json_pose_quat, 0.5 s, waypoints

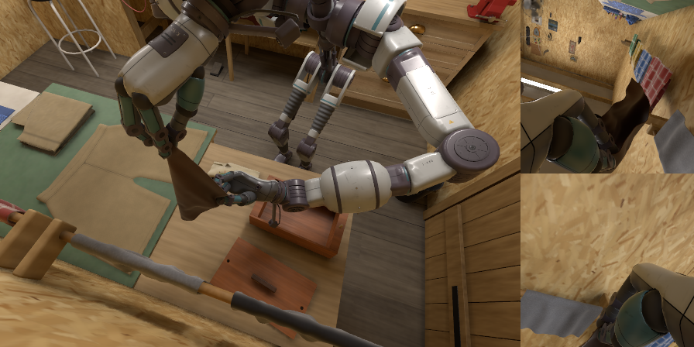R 877 113 1382, 33 -6 -94, 93 -16 34, 0, tips 22 50 153, 31 64 155, 5 58 153. L 840 156 1159, 74 -2 68, 5 100 -3, 0, tips 19 -51 154, 31 -63 155, 7 -62 155. Camera 974 356 1690, -40 -27 -88, -59 81 2
{"right": {"position": [0.877, 0.113, 1.382], "rotation": [0.133, 0.752, 0.636, 0.111], "gripper": 0.000, "thumb": [0.022, 0.050, 0.153], "index": [0.031, 0.064, 0.155], "middle": [0.005, 0.058, 0.153]}, "left": {"position": [0.840, 0.156, 1.159], "rotation": [0.915, -0.003, 0.402, -0.031], "gripper": 0.000, "thumb": [0.019, -0.051, 0.154], "index": [0.031, -0.063, 0.155], "middle": [0.007, -0.062, 0.155]}}

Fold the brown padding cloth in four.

{"right": {"position": [0.880, 0.099, 1.370], "rotation": [0.125, 0.741, 0.651, 0.107], "gripper": 0.001, "thumb": [0.026, 0.086, 0.136], "index": [0.028, 0.037, 0.142], "middle": [0.007, 0.050, 0.149]}, "left": {"position": [0.839, 0.159, 1.157], "rotation": [0.885, -0.067, 0.459, -0.031], "thumb": [0.026, -0.089, 0.136], "index": [0.028, -0.038, 0.143], "middle": [0.007, -0.048, 0.148]}}
